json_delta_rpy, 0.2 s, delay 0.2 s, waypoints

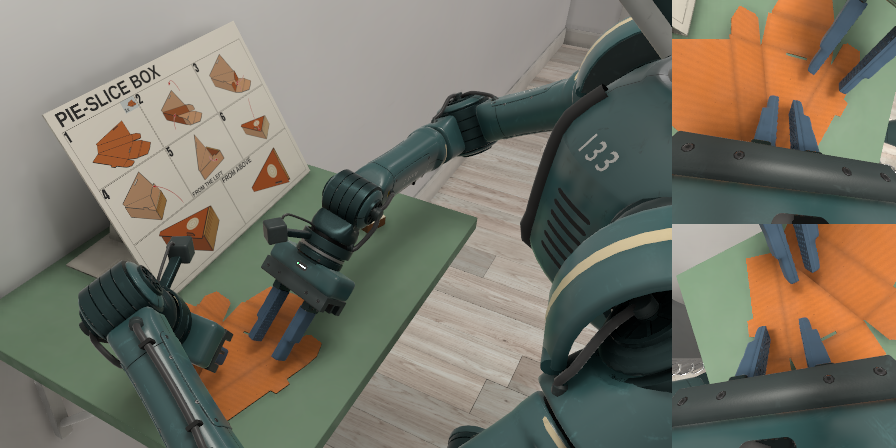R 438 39 32, 31 60 -74, 90 -43 3, 35. L 496 90 43, -6 -54 -84, -99 13 -1, 14. Base. Camera 171 562 635, 27 -77 -58, -94 -34 1

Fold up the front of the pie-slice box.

{"right": {"position": {"x": -29.2, "y": 5.9, "z": -21.0}, "rotation": {"roll": -2.2, "pitch": -1.3, "yaw": -1.5}, "grip": 0.41}, "left": {"position": {"x": -0.6, "y": -12.8, "z": -40.8}, "rotation": {"roll": 0.2, "pitch": -0.2, "yaw": -1.6}, "grip": 0.01}, "base": {"forward": 0.0, "left": -0.1, "turn_left": 0.0}}
